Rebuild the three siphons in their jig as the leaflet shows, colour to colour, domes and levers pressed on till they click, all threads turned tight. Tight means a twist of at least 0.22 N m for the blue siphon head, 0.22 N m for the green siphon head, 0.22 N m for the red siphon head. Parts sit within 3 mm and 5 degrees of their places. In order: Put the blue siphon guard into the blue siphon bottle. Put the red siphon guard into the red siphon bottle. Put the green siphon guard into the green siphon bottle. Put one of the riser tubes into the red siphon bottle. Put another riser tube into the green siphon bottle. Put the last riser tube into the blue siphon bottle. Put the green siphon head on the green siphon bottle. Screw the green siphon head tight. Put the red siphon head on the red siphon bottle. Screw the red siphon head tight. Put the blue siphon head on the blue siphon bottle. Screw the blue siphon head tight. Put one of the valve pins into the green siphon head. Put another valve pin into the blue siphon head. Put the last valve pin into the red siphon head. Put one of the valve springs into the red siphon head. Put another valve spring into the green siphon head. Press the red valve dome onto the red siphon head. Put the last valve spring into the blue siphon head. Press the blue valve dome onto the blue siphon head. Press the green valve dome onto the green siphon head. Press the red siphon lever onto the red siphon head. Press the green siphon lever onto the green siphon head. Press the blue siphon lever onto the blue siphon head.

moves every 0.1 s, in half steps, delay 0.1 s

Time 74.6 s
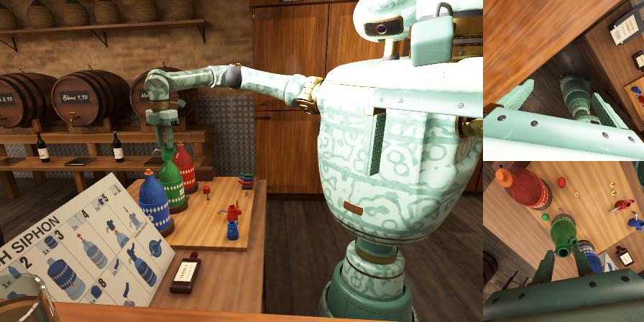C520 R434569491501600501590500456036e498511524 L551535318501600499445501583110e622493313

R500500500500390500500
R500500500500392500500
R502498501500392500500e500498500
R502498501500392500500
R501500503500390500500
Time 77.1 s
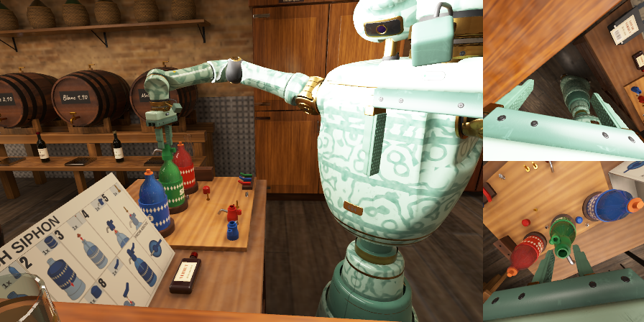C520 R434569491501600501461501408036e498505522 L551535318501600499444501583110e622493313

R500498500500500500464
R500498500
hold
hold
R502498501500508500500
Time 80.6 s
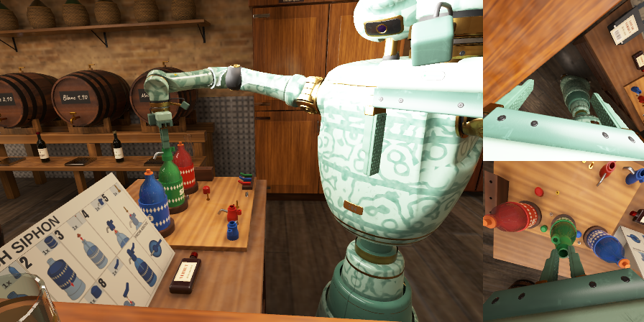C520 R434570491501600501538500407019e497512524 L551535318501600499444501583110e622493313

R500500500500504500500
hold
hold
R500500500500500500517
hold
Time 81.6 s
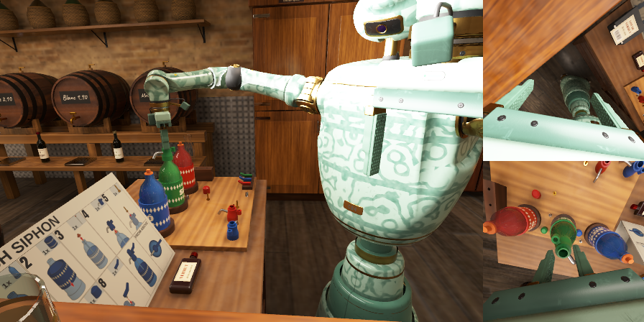C520 R434570491501600501539500408036e497512524 L551535318501600499444501583110e622493313

R500498500500396500500e500502500
R500498500500392500500
R502500501500392500500
R500498500500392500500
R500500500500392500500
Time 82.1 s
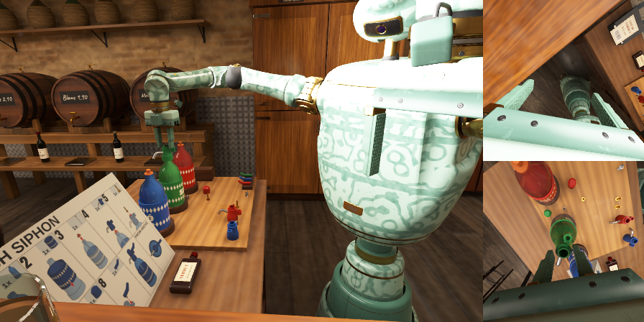C520 R434570491501600500597499477036e498511524 L551535318501600499445501583110e622493313

R500498500500392500500e502498501
R502498501500392500500
R502500501500392500500
R502500501500390500500
R500500500500390500500e502500501
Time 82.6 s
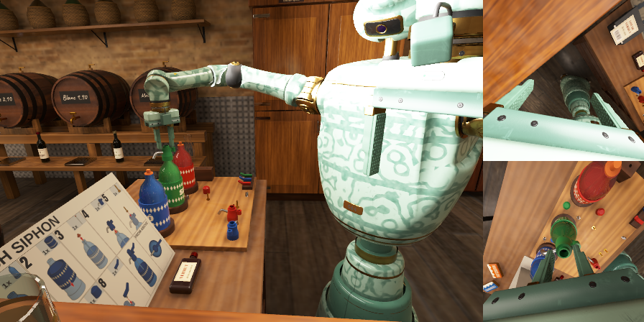C520 R434570491501600500572499569036e498510524 L551535318501600499445501583110e622493313

R500498500500392500500
R501498503500392500500
R500498500500392500500
R502500501500392500500e500500500
R500498500500392500500
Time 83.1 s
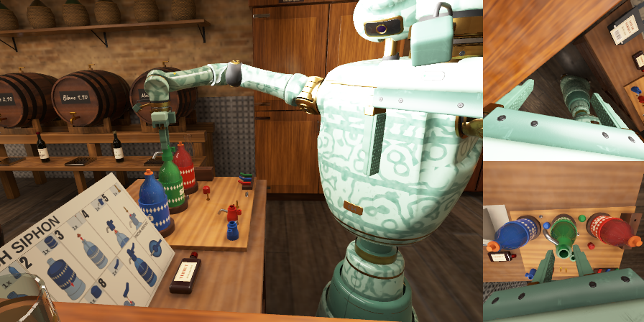C520 R434570491501600501481500598036e498508523 L551535318501600499444501583110e622493313

R500498500500392500500
R500498500500392500500
R502500501500392500500e498500499
R502500501500392500500
R502500501500392500500
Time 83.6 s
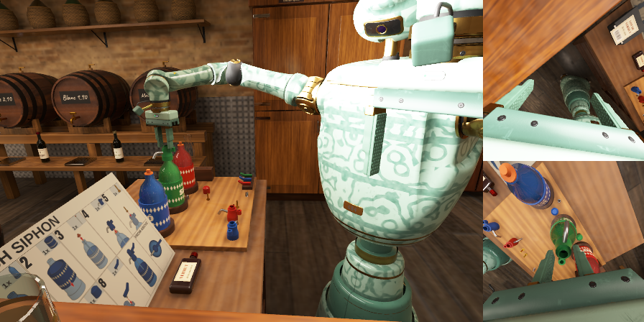C520 R434570491501600501408500538036e498508523 L551535318501600499444501583110e622493313

R500498500500392500500
R500498500500390500500e497498497
R502498501501392498500
R502500501501392498500
R500498500500392500500e500500500
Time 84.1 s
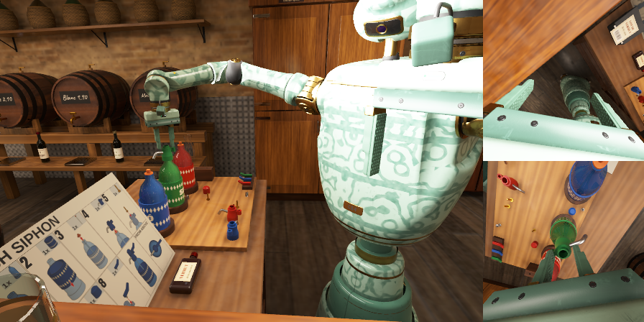C520 R434570491501600501417501444036e498507523 L551535318501600499444501583110e622493313

R500500500500398500500
R502500501500436500500
R502498501500476500500
hold
R500498500500500500464
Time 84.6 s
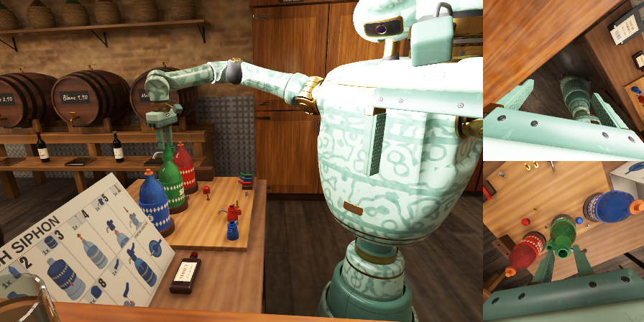C520 R434570491500600501463501407036e498506523 L551535318501600499445501583110e622493313

hold
hold
R502500501
R502500501500508500500
R500500500500544500500
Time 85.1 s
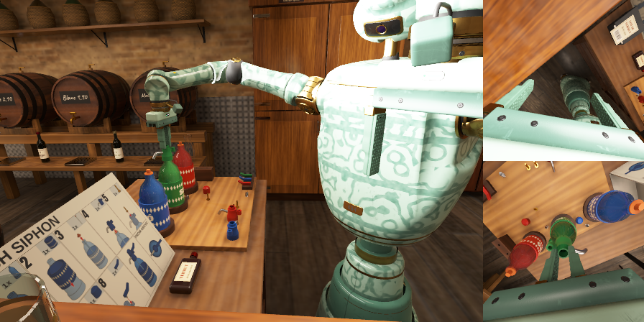C520 R434570491500600501462501408019e498506523 L551535318501600499445501583110e622493313

R500500500500584500500
R500502500500604500500e499506502
R500502500500608500500
R502502501500608500500
R502502501500608500500
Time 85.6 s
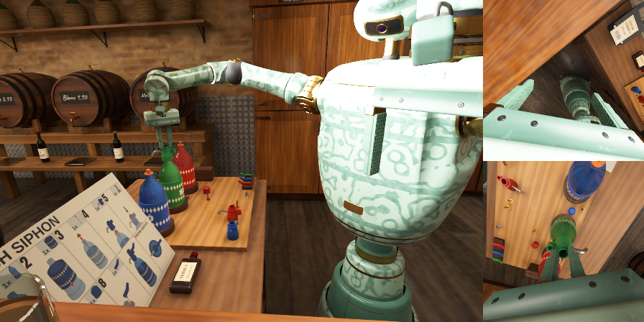C520 R434570491501600501407501463019e498507523 L551535318501600499444501583110e622493313

R500502500500608500500e501512504
R500502500500608500500
R500502500499608502500
R500502500499610502500
R500502500499610502500
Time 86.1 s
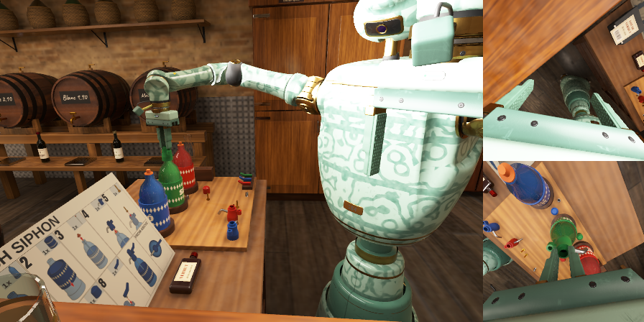C520 R434570491501600501418500557019e498508523 L551535318501600499445501583110e622493313

R500502500500608500500
R500502500500608500500e499508502
R500502500500608500500
R500502500500608500500
R500502500500608500500
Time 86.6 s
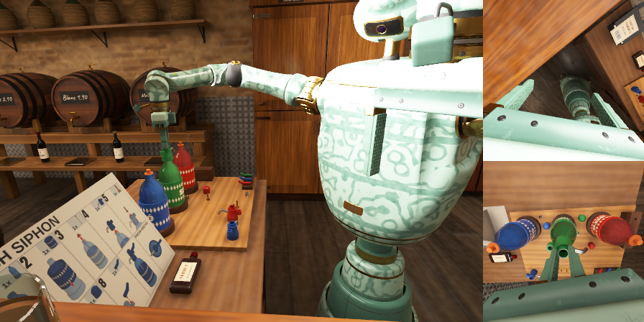C520 R434570491501600500503500600019e498509523 L551535318501600499445501583110e622493313

R500502500500608500500e501512504
R500502500500610500500
R500502500500610500500
R500502500500608500500
R500502500500608500500
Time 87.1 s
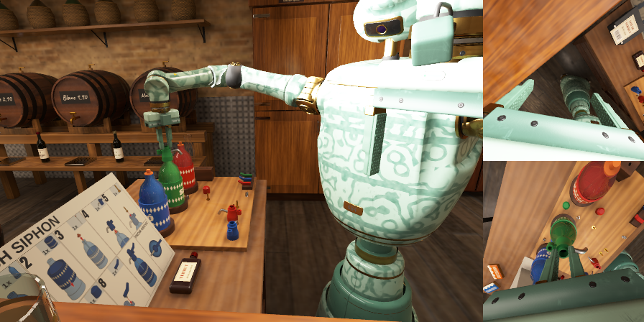C520 R434570491501600500585499552019e498510524 L551535318501600499445501583110e622493313

R500502500500608500500e497508501
R500502500500608500500
R500502500500608500500
R500502500500608500500
R500502500500610500500
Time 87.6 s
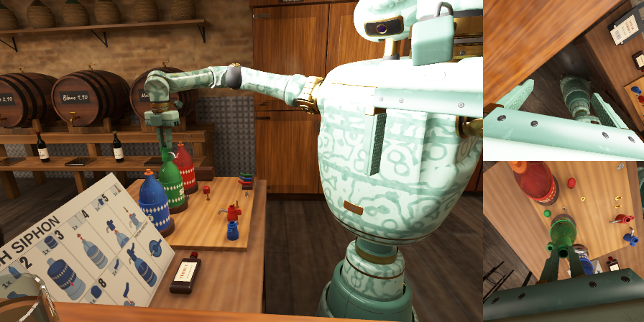C520 R434570491501600500591499458019e497511524 L551535318501600499444501583110e622493313

R500502500500610500500
R500502500500602500500
R500502500500564500500
R500502500500524500500
hold
